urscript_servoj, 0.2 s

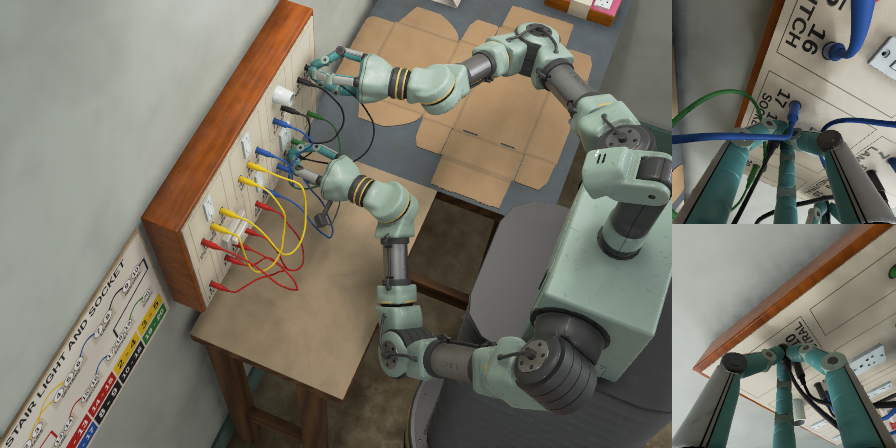R joints 64 50 -60 123 25 -72 -25, 638 -204 349, 98 16 -7, -18 90 -40, 4, tips 0 -9 145, 10 6 145, -9 5 145. L joints 38 -4 -52 95 -13 -74 -49, 639 -89 204, 98 -15 -10, 18 82 54, 0, tips 0 2 143, 7 2 144, -7 1 145. Torso joints 366. Base. Camera 156 766 1660, 20 -45 -87, -91 -41 0
servoj([1.1189, 0.8647, -1.0516, 2.1441, 0.4394, -1.2525, -0.4413]) # right
rq_move(248) # right
set_thumb([0.000, -0.009, 0.145]) # right
set_index([0.010, 0.006, 0.145]) # right
set_middle([-0.009, 0.005, 0.145]) # right
servoj([0.6670, -0.0620, -0.9162, 1.6603, -0.2316, -1.2932, -0.8487]) # left
rq_move(255) # left
set_thumb([0.000, 0.002, 0.143]) # left
set_index([0.007, 0.002, 0.144]) # left
set_middle([-0.007, 0.001, 0.145]) # left
set_torso([0.366])
set_base([0.000, 0.000, 0.0000])

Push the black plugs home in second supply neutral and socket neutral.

servoj([1.1235, 0.8562, -1.0558, 2.1167, 0.4339, -1.2290, -0.4520]) # right
rq_move(213) # right
set_thumb([0.000, 0.014, 0.130]) # right
set_index([-0.018, -0.011, 0.121]) # right
set_middle([0.020, -0.012, 0.120]) # right
servoj([0.6792, -0.0666, -0.9187, 1.6317, -0.2303, -1.2742, -0.8438]) # left
rq_move(201) # left
set_thumb([0.000, -0.015, 0.131]) # left
set_index([-0.023, 0.013, 0.120]) # left
set_middle([0.025, 0.014, 0.118]) # left
set_base([0.000, 0.000, -0.0006])
